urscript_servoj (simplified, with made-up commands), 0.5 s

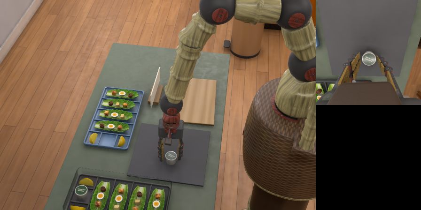R joints -24 24 49 93 -1 13 99, 448 183 909, 0 0 -100, -96 -27 0, 56. Torso joints 422. Base. Camera 46 1314 2316, 27 -67 -69, -93 -37 -1
servoj([-0.4141, 0.4193, 0.8627, 1.6301, -0.0139, 0.2276, 1.7265])
rq_move(147)
set_torso([0.422])
set_base([0.000, 0.000, 0.0000])

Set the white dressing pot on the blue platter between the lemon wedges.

servoj([-0.4148, 0.4195, 0.8621, 1.6297, -0.0150, 0.2289, 1.7278])
rq_move(170)
